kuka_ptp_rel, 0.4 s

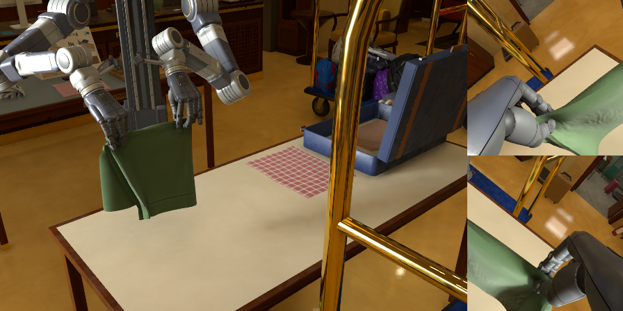R joints 41 67 -79 92 61 -63 17, 544 -88 365, -5 8 -100, 84 54 0, 3, tips 16 31 124, 22 49 125, 6 49 125, -13 48 122, -27 84 110. L joints 19 37 -60 112 2 -109 64, 463 77 365, 2 -8 -100, -94 -33 1, 3, tips 17 -39 123, 23 -55 127, 4 -60 123, -13 -51 122, -28 -87 110. Torso joints 811. Base. Camera 1728 -45 866, -88 19 -43, 22 97 -2

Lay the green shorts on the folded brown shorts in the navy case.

R: PTP_REL {A1 -0.24, A2 0.08, A3 -0.04, A4 0.31, A5 -0.34, A6 -0.18, A7 0.58}
R: GRIP(0.0)
L: PTP_REL {A1 0.59, A2 -0.28, A3 -0.15, A4 0.51, A5 -0.09, A6 -0.12, A7 -0.34}
L: GRIP(0.0)
SET_base({forward -6.7, left 19.0, turn_left 0.47})
